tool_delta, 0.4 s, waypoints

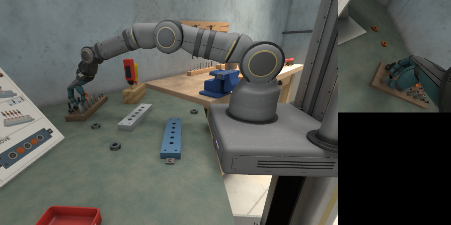R -391 231 680, 0 100 -1, -96 0 27, 18, tips 13 26 103, 20 56 105, 5 56 105. Base. Camera 1167, -2 39 92, 100 4 0

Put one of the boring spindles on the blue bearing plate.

R500500512500500500503t500498501i500498500m500499500
